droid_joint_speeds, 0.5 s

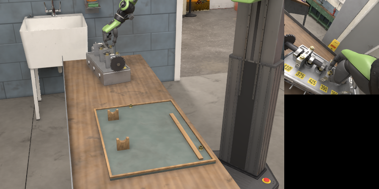R joints -59 97 80 -7 118, 368 -624 1020, -1 -2 -100, 89 -45 0, 6, tips 9 32 125, 22 62 126, 7 45 70, -11 42 62. Torso joints 906. Base. Camera 1548 728 1562, -66 -62 -43, -68 73 -1

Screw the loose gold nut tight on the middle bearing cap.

[0.00, 0.00, 0.00, 0.00, 0.00, 1.00, 0.015, 0.020, -0.003, -0.008, -0.021, -0.005, 0.000, 0.000, 0.000, 0.000, 0.000, 0.000, 0.000, 0.000, 0.000, 0.000]
